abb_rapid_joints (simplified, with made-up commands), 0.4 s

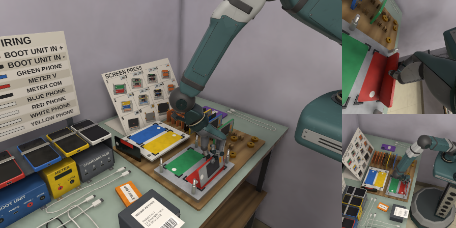R joints -45 51 103 61 149, 320 263 92, -26 19 -95, -35 -93 -9, 0, tips 36 45 121, 21 48 121, 5 40 64. Torso joints 742. Base. Camera -39 735 563, 69 -56 -46, -63 -78 1
MoveAbsJ [-44.6,51.5,102.9,61.4,148.5], v10, fine, tool0;
g_MoveTo 0.0;
Set_thumb [36.0,45.3,120.9];
Set_index [21.1,48.1,120.9];
Set_middle [5.5,40.1,64.1];
Set_torso [742.5];
Set_base [0.0,0.0,0.0];

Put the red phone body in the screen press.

MoveAbsJ [-44.7,51.4,103.3,61.1,148.6], v10, fine, tool0;
Set_thumb [27.2,51.9,119.3];
Set_index [21.0,45.5,119.7];
Set_middle [5.5,39.5,64.5];
